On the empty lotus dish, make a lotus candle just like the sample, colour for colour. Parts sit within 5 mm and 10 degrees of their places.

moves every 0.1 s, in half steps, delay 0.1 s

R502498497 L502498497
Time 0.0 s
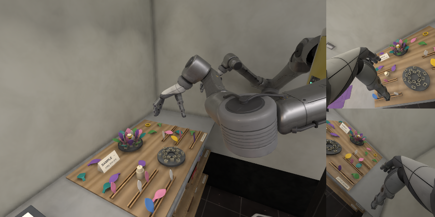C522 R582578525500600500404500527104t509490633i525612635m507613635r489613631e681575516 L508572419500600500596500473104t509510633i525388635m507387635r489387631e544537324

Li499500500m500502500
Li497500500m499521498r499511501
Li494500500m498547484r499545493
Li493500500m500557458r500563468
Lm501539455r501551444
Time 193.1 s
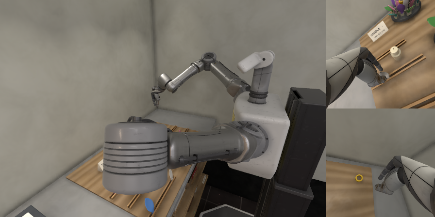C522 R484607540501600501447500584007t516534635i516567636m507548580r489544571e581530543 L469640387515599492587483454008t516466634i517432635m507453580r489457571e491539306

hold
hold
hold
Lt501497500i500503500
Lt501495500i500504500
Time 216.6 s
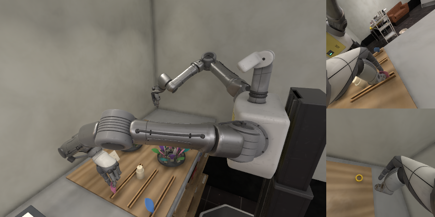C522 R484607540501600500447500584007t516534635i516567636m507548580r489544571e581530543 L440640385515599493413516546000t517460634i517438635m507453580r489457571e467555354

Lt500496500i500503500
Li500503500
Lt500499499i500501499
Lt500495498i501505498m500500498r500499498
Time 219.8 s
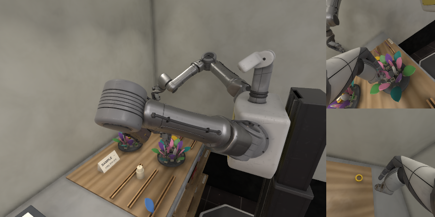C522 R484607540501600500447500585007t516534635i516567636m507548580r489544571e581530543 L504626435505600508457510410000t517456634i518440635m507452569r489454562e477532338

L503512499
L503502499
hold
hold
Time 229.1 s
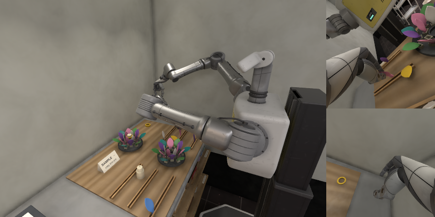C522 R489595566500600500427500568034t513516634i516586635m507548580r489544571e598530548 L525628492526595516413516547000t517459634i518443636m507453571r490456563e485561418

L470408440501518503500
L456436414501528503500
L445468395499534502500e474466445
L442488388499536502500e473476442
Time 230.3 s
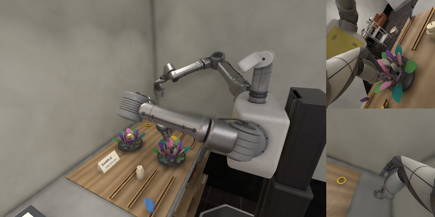C522 R489595566500600500427500568034t513516634i516586635m507548580r489544571e598530548 L503628451528596506442512581000t517459634i518443636m507452570r489455562e472553393

hold
hold
hold
L501504498501502498500
L502510497501506498500
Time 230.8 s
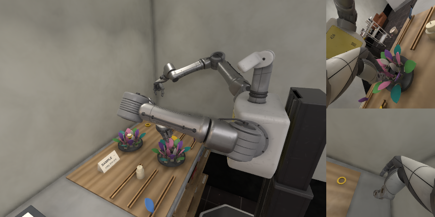C522 R489595566500600500427500568034t513516634i516586635m507548580r489544571e598530548 L503629451527596506443512581000t517459634i518443636m507452570r489455562e472554393

L502514497501504498500
L502514497
L499514497
L499512497
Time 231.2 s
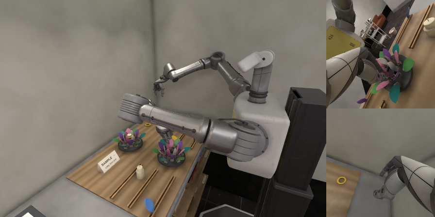C522 R489595566500600500427500568034t513516634i516586635m507548580r489544571e598530548 L503632451529596505444512582000t517459634i518443636m507452570r489455562e472556393

L499510497
L502508497
L502504497
hold
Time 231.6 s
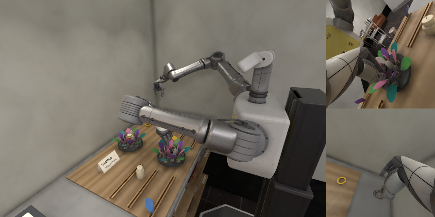C522 R489595566500600500427500568034t513516634i516586635m507548580r489544571e598530548 L503634451528596505444512582000t517459634i518443636m507452570r489455562e472557394

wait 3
L501498498501500498500t501496499i501504499
Lt500499500i500501500
L501500496t500501500i500499500
L501500496
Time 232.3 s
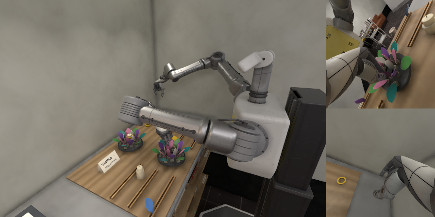C522 R489595566500600500427500568034t513516634i516586635m507548580r489544571e598530548 L503634451529595506445512582000t517460635i518442636m507452570r489455562e472557393

L499496497499500502500t500501500i500499500
L499490497t500500499i499496500
L499482497t500503499i499491499m500500501
L498476496t499505499i498483500m500501505r500501504
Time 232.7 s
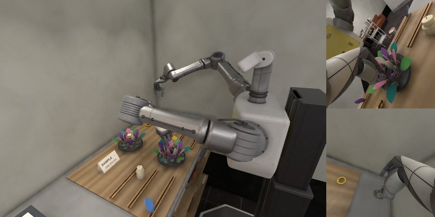C522 R489595566500600500427500568034t513516634i516586635m507548580r489544571e598530548 L503633451529596505444512582000t516462635i518443636m507452570r489455562e472556393

L495470497t499504500i499490499m500501507r500501506
L493470496t500501500i500497500m500502505r501501506
L495480497t500498500i500503500m500501504r501501505
L499492497i500503500m500500502
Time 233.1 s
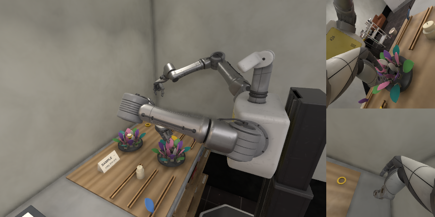C522 R489595566500600500427500568034t513516634i516586635m507548580r489544571e598530548 L502628450528596505444512582007t516466634i517432636m507454576r489456568e472553392

Li500502500m500500502r500500502
Lm500499502
hold
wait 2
L502500497
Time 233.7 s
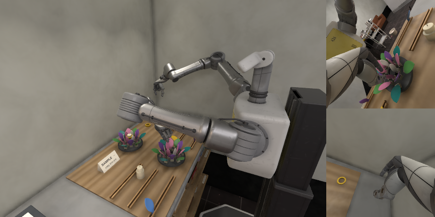C522 R489595566500600500427500568034t513516634i516586635m507548580r489544571e598530548 L502628450529596505444512582004t516464634i517435636m507453580r489456571e472553392

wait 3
L501488506500498500500t500502500i500498500
L499480521500492500500
L495484554500480500500
L491496587498468499500
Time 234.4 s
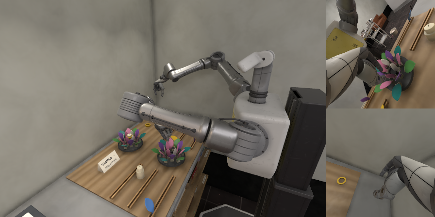C522 R489595566500600500427500568034t513516634i516586635m507548580r489544571e598530548 L501625454528596506441512580007t516466634i517433636m507453580r489456571e473554395

L487504611498460499500e527538575
L487506623498456499500e536542581
L487506618500458500500
L489510605501462498500
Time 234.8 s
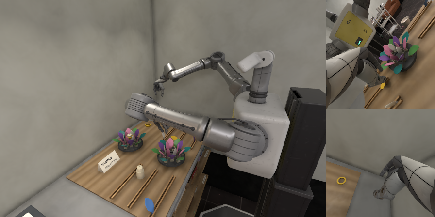C522 R489595566500600500427500568034t513516634i516586635m507548580r489544571e598530548 L498626478527596511422515560007t516466634i517433636m507453580r489456571e480562411

L493514572503472499500
L497516541503484502500
L498512513503492502500
L501504503
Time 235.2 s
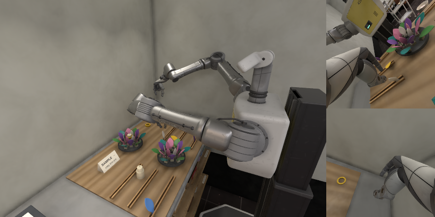C522 R489595566500600500427500568034t513516634i516586635m507548580r489544571e598530548 L497629492525595515413516546007t516466634i517433636m507453580r489456571e484569419

hold
hold
L502518497
L502540497
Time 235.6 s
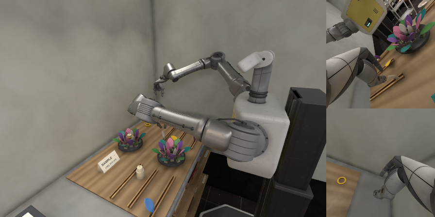C522 R489595566500600500427500568034t513516634i516586635m507548580r489544571e598530548 L496630492525595517412515546007t516466634i517433636m507453580r489456571e484569419

L502548497
L501540496
L502528497
L502516497
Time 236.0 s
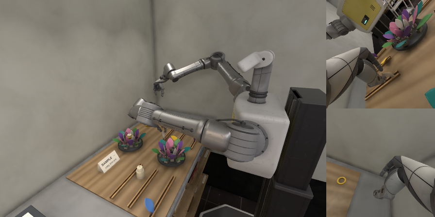C522 R489595566500600500427500568034t513516634i516586635m507548580r489544571e598530548 L496639492525595516412515546007t516466634i517433636m507453580r489456571e485575419

L502506497
L501500496
hold
hold
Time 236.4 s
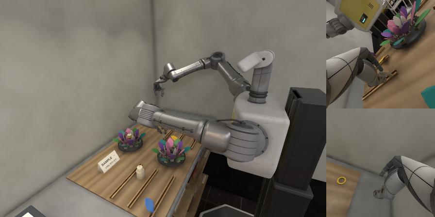C522 R489595566500600500427500568034t513516634i516586635m507548580r489544571e598530548 L496640492525595517412515546007t516466634i517433636m507453580r489456571e485576420

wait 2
Lt500497500i500504500
Lt501495500i500505500
Li500505500
Lt501496500i501505500
Lt501497500i501505500
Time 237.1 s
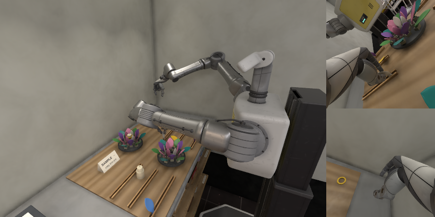C522 R489595566500600500427500568034t513516634i516586635m507548580r489544571e598530548 L496640492525595517412515546000t517462634i517438636m507453580r489456571e485576420

Lt501497500i501506500
Lt500497501
Lt500499500i500503499
Lt500495498i501507497m500500499r500500499
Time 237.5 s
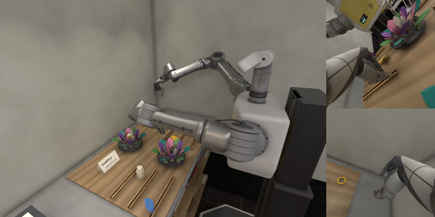C522 R489595566500600500427500568034t513516634i516586635m507548580r489544571e598530548 L496640492525595517412515546000t517460635i518442636m507453580r489456571e485576420

Lt501493497i501507497m500500496r500500497
Lt501492497i501505498
Lt501492497m500500497r500500497
L499492497t501493498m500500497r500500497
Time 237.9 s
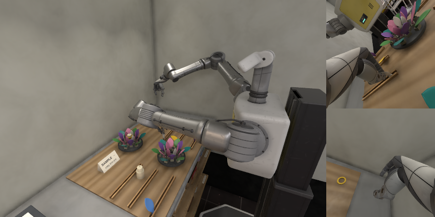C522 R489595566500600500427500568034t513516634i516586635m507548580r489544571e598530548 L497640492525595517412515546000t517460634i518444636m507453576r489456568e485576420

L499482497t501493498m500500497r500500497
L499470497
L501460496t501492497m500500497r500499497
L502460497
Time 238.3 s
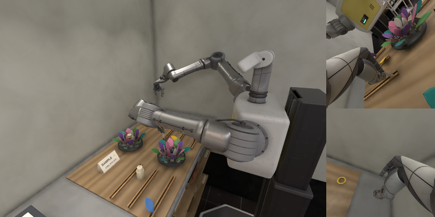C522 R489595566500600500427500568034t513516634i516586635m507548580r489544571e598530548 L496637492525595517412515546000t517460634i518445635m507453573r489456565e484573419

L502466497t500493499i500504499m500499498
L502476497t501492499r500499499
Lt501492498i501505498m500499499
Lt501492498
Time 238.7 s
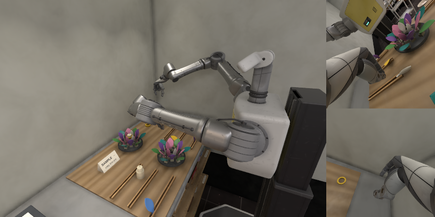C522 R489595566500600500427500568034t513516634i516586635m507548580r489544571e598530548 L497631492525595517412515546000t517457634i518446635m507452570r489455563e484570418

Lt500493498
Lt501493498
L499502490503500499500t501494498i501506498
L496506481509502501500t500501499i500498500m500501504r500501503
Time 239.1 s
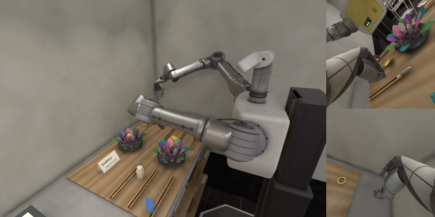C522 R489595566500600500427500568034t513516634i516586635m507548580r489544571e598530548 L496631492525595517412515546000t517457634i518445635m507452570r489454562e484570418

L490512465518506502500t499508500i498487501m500502508r500501506
L483520446525510502500t498510500i498487500m499501508r500501506
L483524446525508502500m499500506r500501506e459498430
L487526461518506502500e476502456
